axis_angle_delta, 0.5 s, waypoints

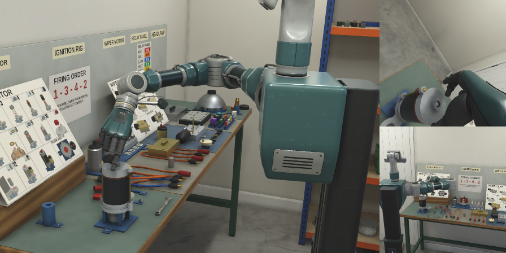R 499 -142 201, 22 2 -98, -8 100 0, 81, tips 15 -8 124, 20 103 125, 6 72 117, -10 40 66, -22 39 60. Base. Camera 158 1017 656, 11 -95 -28, -99 -13 4

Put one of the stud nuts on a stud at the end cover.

position: 0.0 0.0 -0.1; rotation: 0.46 -0.69 -0.56 0.4; gripper: 7.2; thumb: 0.0 -0.3 -0.1; index: -0.4 0.3 -0.2; middle: 0.1 -2.8 -4.3; little: 0.0 0.0 0.0
base: 0.0 0.0 0.1
